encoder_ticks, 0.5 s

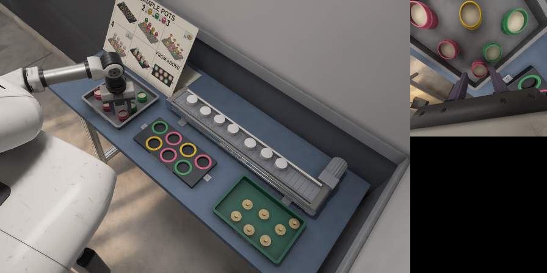R joints -78 97 86 122 82 90 96, 629 115 54, 0 0 -100, 64 -77 -1, 46. Torso joints 625. Base. Camera 39 -418 1004, 54 18 -82, 42 -91 8
1162,3152,3021,3438,2977,3076,3138,46,625,0,0,2048

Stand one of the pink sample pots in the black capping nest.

1167,3141,3049,3440,3001,3058,3094,46,625,0,0,2048
